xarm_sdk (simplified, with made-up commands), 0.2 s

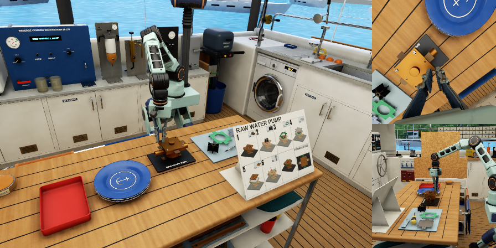R 501 -295 113, 0 0 -100, -47 -88 0, 13. Base. Camera 1385 -662 745, -75 43 -50, 47 88 5
arm.set_servo_cartesian([501.3, -295.3, 112.9, -179.8, -0.1, -27.8])
arm.set_gripper_position(79)
base.move(0.0, 0.0, 0.0)

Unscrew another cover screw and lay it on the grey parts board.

arm.set_servo_cartesian([501.2, -295.3, 115.0, -179.8, -0.1, -56.9])
base.move(-0.1, 0.1, 0.0)
